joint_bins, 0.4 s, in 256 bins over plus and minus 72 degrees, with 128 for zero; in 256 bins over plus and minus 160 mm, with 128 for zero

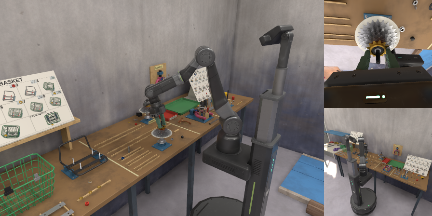R joints -40 31 86 9 79 -153, 398 240 152, -30 -5 -95, 17 -99 0, 39. Torso joints 445. Base. Camera -481 1251 812, 61 -70 -38, -76 -65 -1

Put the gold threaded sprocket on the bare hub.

128 128 128 128 128 128 126 128 128 128 128
